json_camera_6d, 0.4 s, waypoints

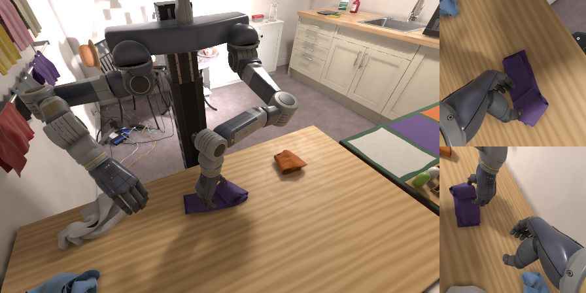R -244 144 583, 3 74 67, 86 32 -39, 50, tips 15 14 124, 21 79 125, 4 80 125, -13 80 122, -28 82 109. L -8 153 719, 50 42 76, 70 -71 -7, 53, tips 14 -13 124, 21 -81 125, 4 -81 125, -13 -81 122, -28 -84 110. Base. Camera 1449, -3 -74 -67
{"right": {"position": [-0.244, 0.144, 0.583], "rotation": [0.502, -0.592, 0.630, 0.864, 0.318, -0.389], "gripper": 0.050, "thumb": [0.015, 0.014, 0.124], "index": [0.021, 0.079, 0.125], "middle": [0.004, 0.080, 0.125], "ring": [-0.013, 0.080, 0.122], "little": [-0.028, 0.082, 0.109]}, "left": {"position": [-0.008, 0.153, 0.719], "rotation": [-0.508, -0.567, 0.649, 0.704, -0.707, -0.067], "gripper": 0.053, "thumb": [0.014, -0.013, 0.124], "index": [0.021, -0.081, 0.125], "middle": [0.004, -0.081, 0.125], "ring": [-0.013, -0.081, 0.122], "little": [-0.028, -0.084, 0.110]}, "base": [0.000, 0.000, 0.000]}

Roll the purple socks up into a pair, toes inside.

{"right": {"position": [-0.244, 0.144, 0.584], "rotation": [0.500, -0.591, 0.634, 0.866, 0.317, -0.387], "gripper": 0.051, "thumb": [0.015, 0.014, 0.124], "index": [0.021, 0.079, 0.125], "middle": [0.004, 0.080, 0.125], "ring": [-0.013, 0.080, 0.122], "little": [-0.028, 0.082, 0.109]}, "left": {"position": [0.000, 0.136, 0.711], "rotation": [-0.522, -0.557, 0.646, 0.797, -0.588, 0.137], "gripper": 0.062, "thumb": [0.015, -0.009, 0.124], "index": [0.021, -0.085, 0.125], "middle": [0.004, -0.085, 0.125], "ring": [-0.013, -0.085, 0.122], "little": [-0.027, -0.088, 0.110]}, "base": [0.000, 0.001, 0.000]}
